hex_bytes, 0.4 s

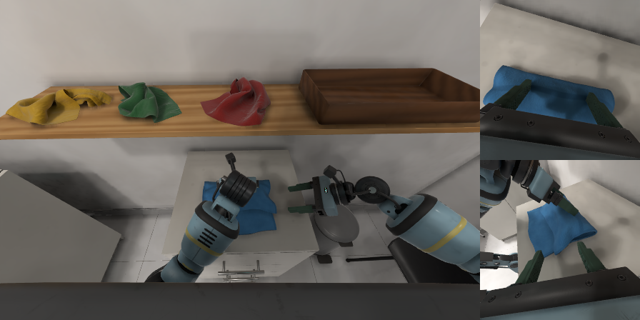R 173 486 255, -82 55 16, 20 0 98, 66. L -8 510 332, -2 80 59, 100 -1 4, 107. Base. Head 0 49. Camera 1323, 0 75 66, 100 0 0

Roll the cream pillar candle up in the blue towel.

80080080080080080065D71B7F86C6800800800068800800800800800
